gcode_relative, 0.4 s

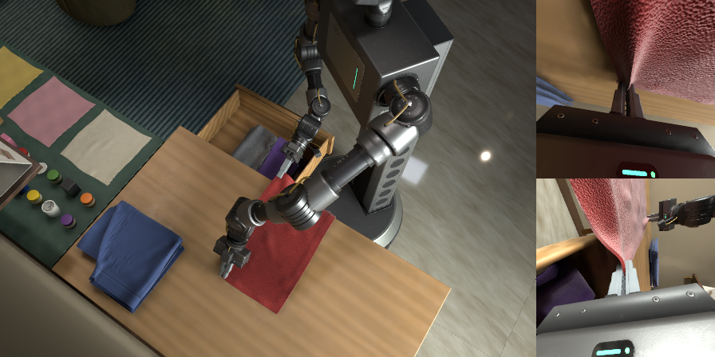R 345 31 817, 78 55 -31, 23 21 95, 3. L 660 302 820, 51 36 -79, -58 82 0, 4. Base. Camera 667 834 2482, -15 -43 -89, -93 37 -3

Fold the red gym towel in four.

T1 G91 G1 X-5.2 Y5.0 Z25.0 A-10.0 B-6.4 C5.3 S2.7
T2 G91 G1 X-4.7 Y7.0 Z22.2 A-0.4 B-0.2 C-0.6 S0.3
